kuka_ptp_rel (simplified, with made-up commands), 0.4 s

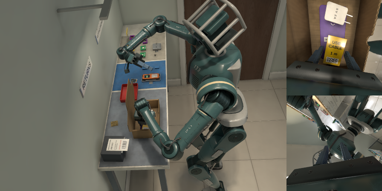R joints 98 40 -111 81 0 99 24, 376 -112 281, -77 63 -11, -34 -55 -77, 38. L joints 53 35 -64 107 -112 92 -37, 410 99 32, -3 -17 -99, -98 19 0, 68. Torso joints 393. Base. Camera 228 1121 1285, 12 -70 -70, -99 -4 -13

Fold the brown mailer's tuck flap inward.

R: PTP_REL {A1 1.87, A2 2.25, A3 -3.85, A4 -1.87, A5 6.70, A6 -9.08, A7 15.33}
L: PTP_REL {A1 1.69, A2 0.09, A3 1.08, A4 1.25, A5 1.92, A6 2.09, A7 1.09}
